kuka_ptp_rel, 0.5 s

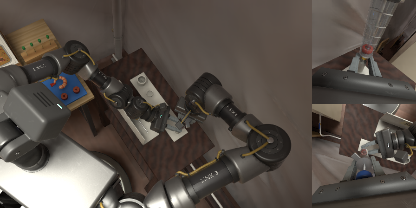R joints 106 34 -112 116 -73 6 160, 475 -239 210, 0 0 -100, -17 99 0, 41. L joints 61 0 -113 81 10 -18 -111, 475 -234 83, 30 -88 -38, -95 -32 -1, 26. Torso joints 743. Base. Camera 70 -240 1248, 35 12 -93, 55 -83 10

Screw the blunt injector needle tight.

R: PTP_REL {A1 2.26, A2 -0.95, A3 -3.66, A4 -0.04, A5 2.72, A6 0.70, A7 -52.22}
R: GRIP(31.3)
L: PTP_REL {A1 0.05, A2 0.04, A3 0.02, A4 0.09, A5 -0.02, A6 -0.03, A7 0.02}
